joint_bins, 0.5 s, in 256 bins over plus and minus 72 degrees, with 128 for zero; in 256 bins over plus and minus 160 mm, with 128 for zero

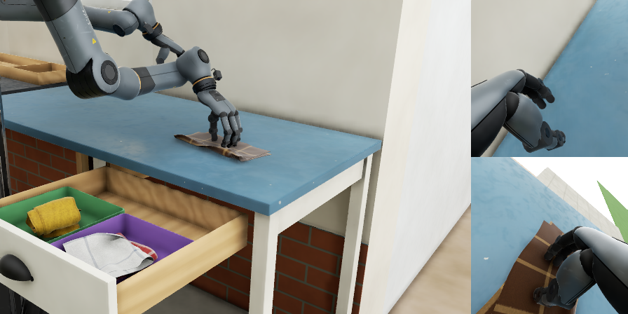R joints 17 4 -46 80 -20 -99 106, 512 -75 817, 0 0 -100, 52 -85 0, 49, tips 17 14 123, 27 79 125, 6 79 124, -16 80 121. L joints -12 60 -29 137 8 -71 67, 424 254 932, -1 0 -100, -98 -18 1, 49, tips 17 -14 123, 27 -80 124, 6 -80 124, -16 -80 121. Torso joints 742. Base. Camera 170 -1361 1213, 27 91 -32, 96 -27 4

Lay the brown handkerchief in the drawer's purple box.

128 128 128 127 128 128 128 102 128 133 128 128 124 128 128 124 128 128 124 128 128 128 128 128 128 128 128 132 128 128 128 128 128 128 128 128 128 128 128 128 128 128 128 128
